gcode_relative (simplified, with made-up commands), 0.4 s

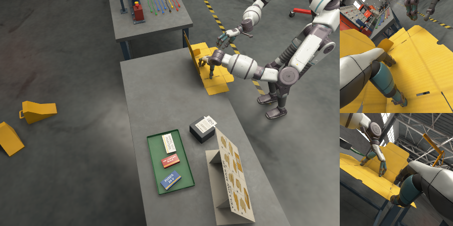R 591 -136 855, 65 14 -75, 73 15 67, 41, tips 21 27 153, 30 88 154, 6 88 154. L 779 56 819, 13 0 -99, -18 98 -2, 119, tips 20 15 151, 30 -129 154, 5 -129 154. Base. Camera 1249 1320 2149, -7 -58 -81, -97 22 -8

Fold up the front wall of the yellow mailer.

T1 G91 G1 X-29.4 Y35.9 Z-42.8 A2.3 B-11.0 C-1.1 S40.6
T2 G91 G1 X0.0 Y0.0 Z0.0 A0.0 B0.0 C0.0 S118.7
T2 M100 (thumb) 1.8 -0.7 -0.6
T2 M100 (index) -0.7 -1.6 -1.1
T2 M100 (middle) 1.3 -1.1 1.1
